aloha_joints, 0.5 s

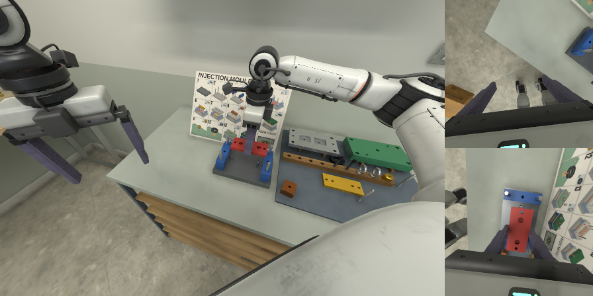R joints 90 54 -81 104 -88 98 1, 455 -270 129, 0 0 -100, 74 -67 0, 56. L joints 108 31 -87 98 107 -100 69, 436 115 224, 0 0 -100, 0 -100 0, 128. Torso joints 377. Base. Camera 145 -32 489, 65 -28 -70, -39 -92 0
[1.878, 0.540, -1.513, 1.714, 1.866, -1.742, 1.208, 1.00, 1.569, 0.949, -1.419, 1.809, -1.539, 1.717, 0.024, 0.44, 0.377, 0.000, 0.000, 0.000]

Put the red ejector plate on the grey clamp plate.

[1.877, 0.541, -1.514, 1.715, 1.865, -1.742, 1.209, 1.00, 1.501, 0.929, -1.464, 1.795, -1.601, 1.634, 0.016, 0.36, 0.377, 0.000, 0.000, 0.000]
